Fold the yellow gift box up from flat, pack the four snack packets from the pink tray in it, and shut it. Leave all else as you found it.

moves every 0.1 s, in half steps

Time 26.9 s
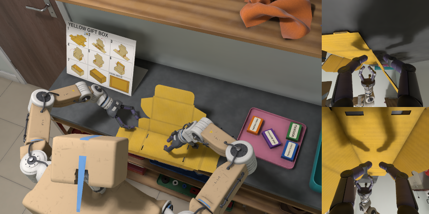C556 R470838429446581523460500408016t500484646i500516647e537760370 L429842463569565470540500592037t500527646i500473647e349764442

R494540496500488500500 L494508492500494500500
R494538496 L492512490500492500500
R498524496 L496510490500492500500
R500518496 L520506484
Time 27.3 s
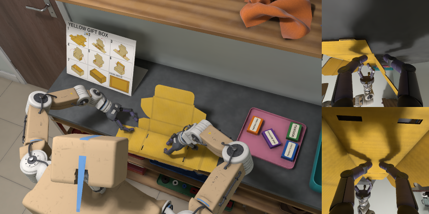C556 R468845429445581520465500406015t500484646i500516647e535764371 L428845462571565473535500594037t500527646i500473647e345765441

R500520494t500499500 L542498478
R502520494i500499500 L544490468502500504500
R502520494498500498500 L530480462
Rt500501500i500497499 L516470454504500506500
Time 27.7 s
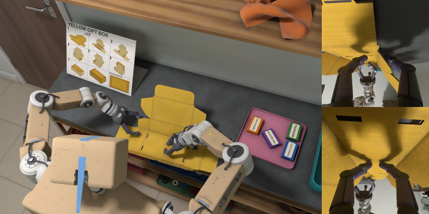C556 R468845429444580521465501406016t500484645i500517646e535765371 L435843455570567474535500594037t500527646i500473647e348765442

Rt500505498i500491497 L512466450504500508500
Rt500510496i500483494 L522470450502500508500
Rt500516494i500475490 L536476456502502508500
Ri500480491 L548486466502502508500
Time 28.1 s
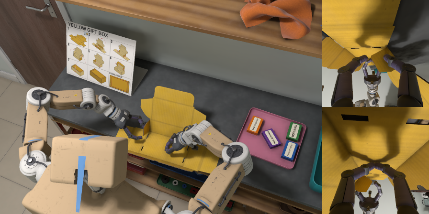C556 R469846430445580522465501406000t500492641i500504641e535765371 L440838446565572476534500594038t500528646i500473647e347760442

Rt500491505i500512505 L558494474504502508500
Rt500489505 L562502484
Rt500488506 L550506494
Rt500488506i500509504 L502500502t500501500
